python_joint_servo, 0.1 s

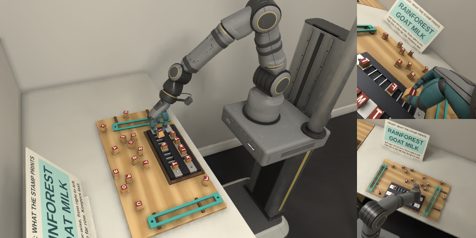R joints -7 18 -24 123 66 24 -71, 469 -53 87, -9 14 -99, 100 2 -9, 6, tips 13 25 104, 13 51 105, 5 37 53. Torso joints 581. Base. Camera 732 646 754, -34 -70 -63, -92 40 5
arm.servo_j([-0.114, 0.308, -0.425, 2.151, 1.154, 0.415, -1.241])
arm.gripper.move(0.006)
arm.move_thumb(0.013, 0.025, 0.104)
arm.move_index(0.013, 0.051, 0.105)
arm.move_middle(0.005, 0.037, 0.053)
torso.move(0.581)
base.move(0.000, 0.000, 0.000)

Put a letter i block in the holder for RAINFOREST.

arm.servo_j([-0.110, 0.312, -0.425, 2.149, 1.160, 0.411, -1.244])
arm.gripper.move(0.000)
arm.move_thumb(0.014, 0.038, 0.100)
arm.move_index(0.016, 0.039, 0.101)
arm.move_middle(0.005, 0.037, 0.054)
